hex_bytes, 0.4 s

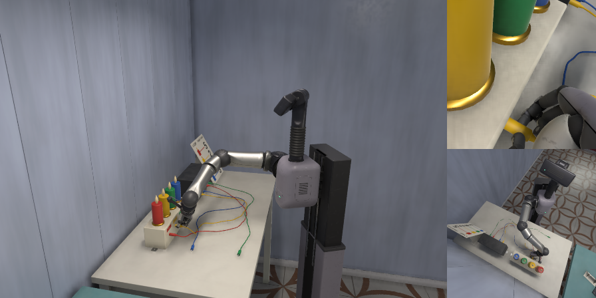R -218 839 1384, -49 86 -17, 28 34 90, 1, tips 12 30 89, 15 48 92, 5 38 53, -9 36 47. Base. Camera 881, 0 31 95, 100 1 0

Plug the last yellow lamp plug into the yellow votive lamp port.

7938137B8800800800FFF7B26F389F7BD90E8C8800800800800800800800800800
